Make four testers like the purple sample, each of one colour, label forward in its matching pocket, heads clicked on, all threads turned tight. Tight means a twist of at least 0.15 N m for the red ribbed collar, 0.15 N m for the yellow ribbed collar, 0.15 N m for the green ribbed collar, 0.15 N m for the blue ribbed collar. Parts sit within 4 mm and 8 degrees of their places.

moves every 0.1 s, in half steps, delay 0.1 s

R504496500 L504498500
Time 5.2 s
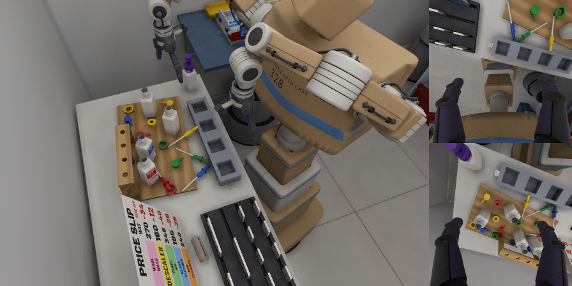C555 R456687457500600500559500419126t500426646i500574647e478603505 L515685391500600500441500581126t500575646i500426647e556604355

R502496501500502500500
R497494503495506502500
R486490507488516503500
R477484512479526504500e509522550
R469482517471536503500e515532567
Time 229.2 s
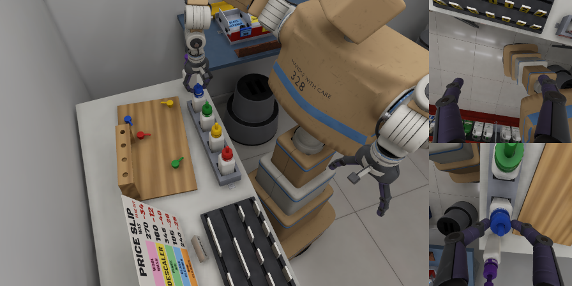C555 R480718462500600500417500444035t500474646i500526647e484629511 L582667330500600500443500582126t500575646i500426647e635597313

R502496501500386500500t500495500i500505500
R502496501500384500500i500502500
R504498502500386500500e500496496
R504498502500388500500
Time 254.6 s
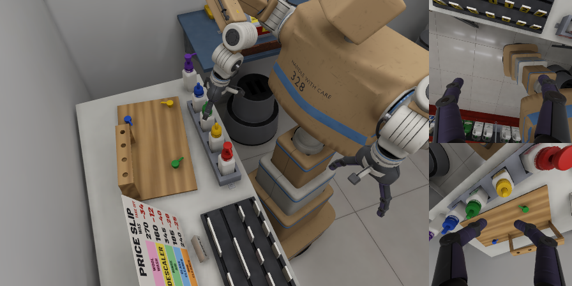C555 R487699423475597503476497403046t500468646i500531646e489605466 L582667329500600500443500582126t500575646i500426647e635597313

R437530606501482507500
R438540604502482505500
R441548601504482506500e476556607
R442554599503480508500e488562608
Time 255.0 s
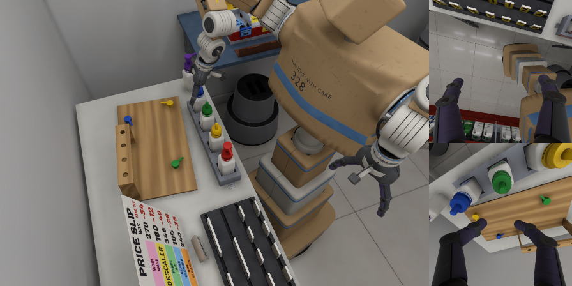C555 R474708446471596500491497400046t500468646i500531646e483615490 L582667330500600500443500582126t500575646i500426647e635597313

R444556596501480507500e501572614
R443562593501482509500e511590616
R441570586502482510500e521610613
R445578568503482508500e526604585
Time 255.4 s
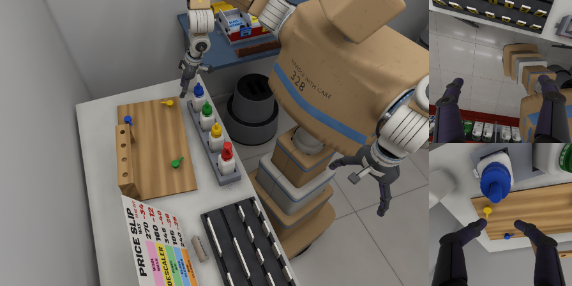C555 R461722464467594496506497400046t500468646i500532646e485635515 L582667330500600500443500582126t500575646i500426647e635597312

R449580552503482508500e522582555
R463562525503488508500e514548523
R477540508501492507500e501528507
R490520498
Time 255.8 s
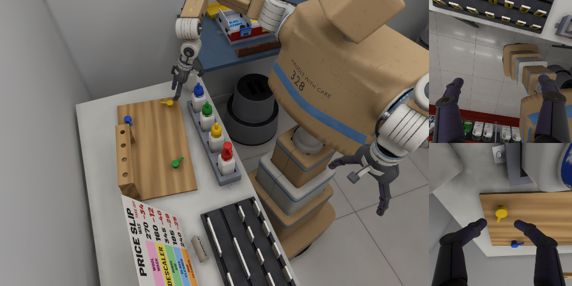C555 R453737472463593494516500401046t500468646i500532646e488647523 L582667330500600500443500582126t500575646i500426647e635597313

hold
hold
hold
hold
hold
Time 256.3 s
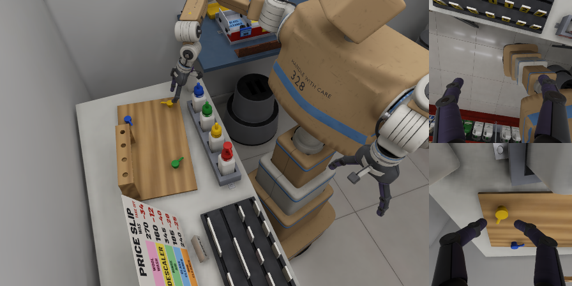C555 R452737471463593494516500401046t500468646i500532646e488647523 L582667330500600500443500582126t500575646i500426647e635597313

R504496495
hold
R503496497
hold
hold
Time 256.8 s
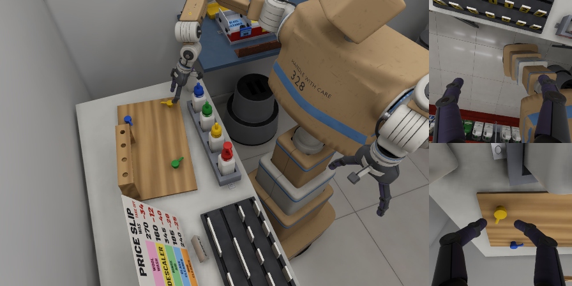C555 R453737471463593494516500401046t500468646i500532646e488647522 L582667330500600500443500582126t500575646i500426647e635597313

hold
R498506499
R494518499500502500500t500505500i500495500
R487534499
R484544497500502500500e490524483
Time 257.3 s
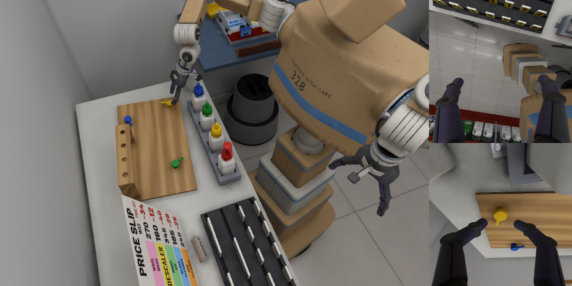C555 R450743470463593495515500401039t500472646i500528646e487648520 L582667330500600500443500582126t500575646i500426647e635597313

R487540499t500505500i500495500e490522487
R494524499i500496500
R498510499t500505500i500496500
Rt500505500i500496500
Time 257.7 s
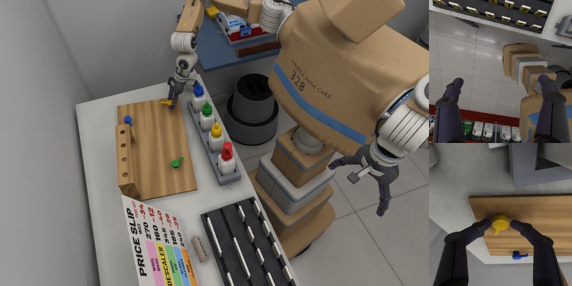C555 R448748470463593495514500401029t500478646i500523646e485652518 L582667330500600500443500582126t500575646i500426647e635597313

Ri500496500
Rt500505500i500496500
Rt500504499i500493498
Rt500512495i500482493
Rt500519491i500470486
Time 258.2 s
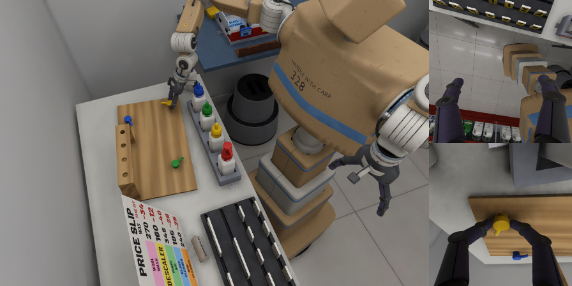C555 R448748470463593495515500401025t500480646i500522647e485652518 L582667330500600500443500582126t500575646i500426647e635597313

R502496501t500520491i500469486
Rt500520491i500469486
hold
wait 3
R502478501t500530484i500457474
